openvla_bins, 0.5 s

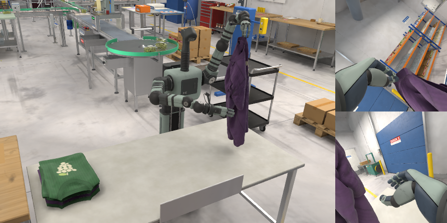R 371 -6 1822, 66 7 75, 72 21 -66, 36, tips 13 16 104, 17 65 105, 3 66 105, -11 67 102. L 454 -450 1795, -7 98 -16, 7 16 98, 0, tips 9 -39 104, 17 -32 101, 8 -48 108, -10 -38 102. Base. Camera 1925, 2 -90 -43

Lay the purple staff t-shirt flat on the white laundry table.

168 110 156 152 119 124 132 128 125 128 128 130 128 128 129 128 128 128 128 128 128 128 128 128 128 0 128 128 128 128 128 128 128 128 128 128 128 128 128 128 128
